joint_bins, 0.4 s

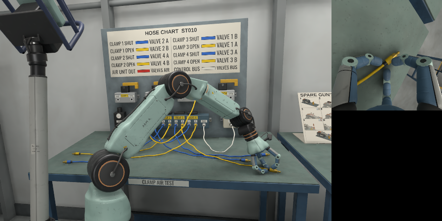R joints 55 36 82 -24 43 138, 263 -584 7, -20 -45 -87, -97 -3 24, 24, tips 0 -20 132, 17 10 132, -17 10 133. Torso joints 151. Base. Camera -699 -310 463, 97 16 -19, 15 -99 -4

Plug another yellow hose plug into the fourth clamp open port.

128 130 128 127 126 130 6 128 132 129 125 126 128 132 125 128 128 128 128 128
